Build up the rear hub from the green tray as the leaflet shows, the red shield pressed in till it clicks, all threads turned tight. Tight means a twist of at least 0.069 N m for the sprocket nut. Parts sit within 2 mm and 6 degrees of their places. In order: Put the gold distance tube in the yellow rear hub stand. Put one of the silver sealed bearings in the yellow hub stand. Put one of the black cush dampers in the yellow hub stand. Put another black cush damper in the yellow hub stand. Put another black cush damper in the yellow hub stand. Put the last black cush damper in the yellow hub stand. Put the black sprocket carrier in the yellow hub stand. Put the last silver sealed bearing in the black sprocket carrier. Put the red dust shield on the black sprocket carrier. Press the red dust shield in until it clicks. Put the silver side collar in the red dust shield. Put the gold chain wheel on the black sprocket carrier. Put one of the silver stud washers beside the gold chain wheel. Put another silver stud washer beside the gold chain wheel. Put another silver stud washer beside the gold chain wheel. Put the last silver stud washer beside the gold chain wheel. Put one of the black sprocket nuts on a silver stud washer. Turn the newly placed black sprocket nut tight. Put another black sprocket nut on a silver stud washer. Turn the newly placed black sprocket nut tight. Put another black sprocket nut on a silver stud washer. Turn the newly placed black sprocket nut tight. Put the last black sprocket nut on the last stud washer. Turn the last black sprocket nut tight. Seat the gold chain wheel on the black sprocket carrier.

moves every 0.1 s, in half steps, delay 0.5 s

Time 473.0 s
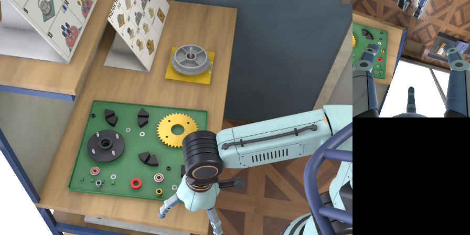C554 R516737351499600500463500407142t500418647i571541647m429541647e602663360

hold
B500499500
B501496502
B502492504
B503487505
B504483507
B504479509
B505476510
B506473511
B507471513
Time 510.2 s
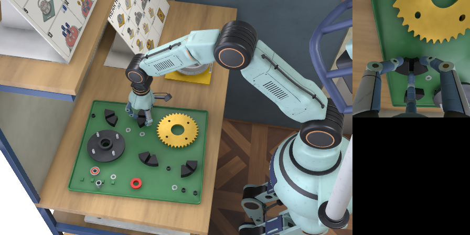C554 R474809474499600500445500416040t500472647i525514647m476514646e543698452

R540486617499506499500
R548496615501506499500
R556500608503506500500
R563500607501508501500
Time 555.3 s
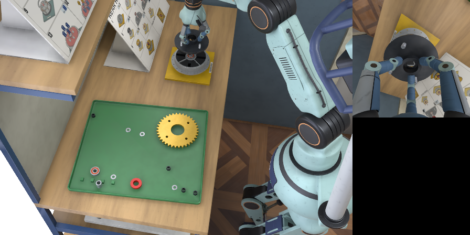C554 R517776543500600500401500516041t500471646i523514646m475514646e568688477

R500498500
hold
hold
hold
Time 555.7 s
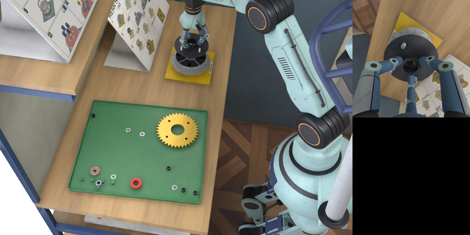C554 R517781543500600500401500517041t500471646i523513646m475514646e567690478

hold
R499498499
R499498499503500500500
R499500499
R500500497
R501502499
R500506500
R500516500
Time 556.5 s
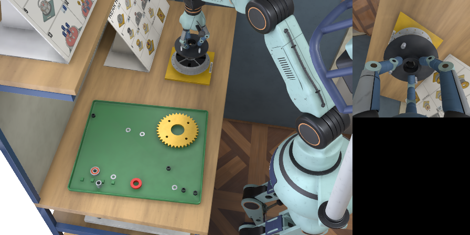C554 R517782543500600500402500517041t500471646i523513646m475514646e567690478

R500524500
R500530500
R500532500
R499528499
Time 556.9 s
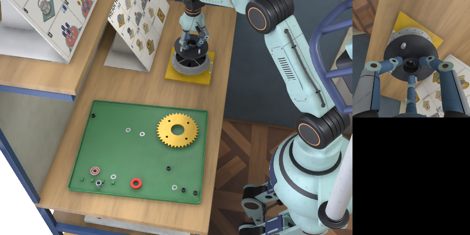C554 R517782543500600501402500517041t500471646i523513646m475514646e567689478

R499524499
R500518500
R500512500
R500504500
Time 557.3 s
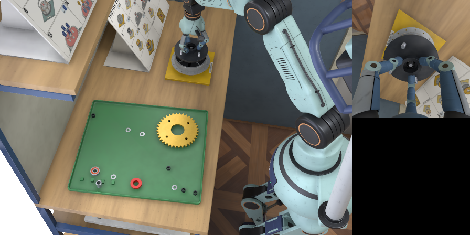C554 R517788543500600501402500517041t500471646i523513646m475514646e566691479

hold
hold
hold
hold
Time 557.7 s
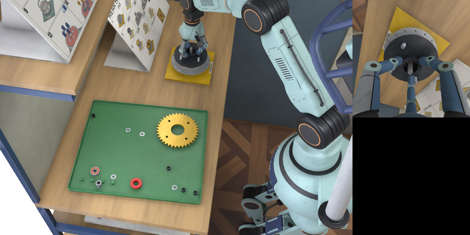C554 R517794543500600501402500517040t500471646i523513646m475514646e565693480

hold
hold
R500498500500502500500
R500498500500504500500
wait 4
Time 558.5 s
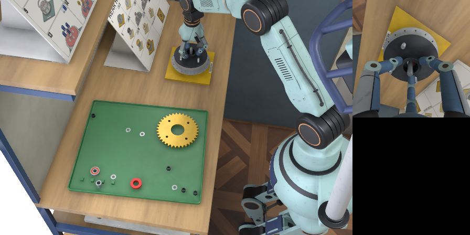C554 R517794543500600501402500517040t500471646i523513646m475514646e565693480

hold
hold
hold
Rm528481484
R503498500
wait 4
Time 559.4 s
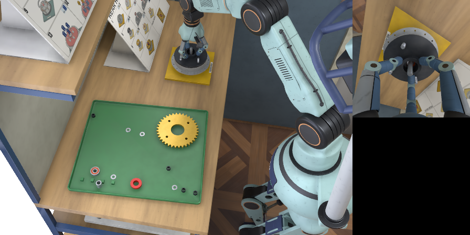C554 R517794543501600501402500519040t500471646i523513646m475514646e565693480

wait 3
R500500500t500513496i485491494m515489494
Rt500501500i499500500m501500500
Rt500498500i502501500m498501500
R500502500t500496500i503502500m497502500
Rt500496500i503502500m497502500
Rt500497500
Rt500499500i504502500m498501500
Rt500499500m498501500
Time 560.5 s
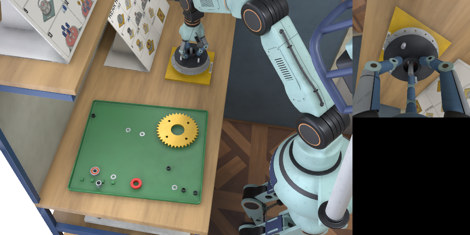C554 R517794543500600501402500519042t500470646i524514646m474515646e565693480

hold
Rt500499500i502501500
hold
hold
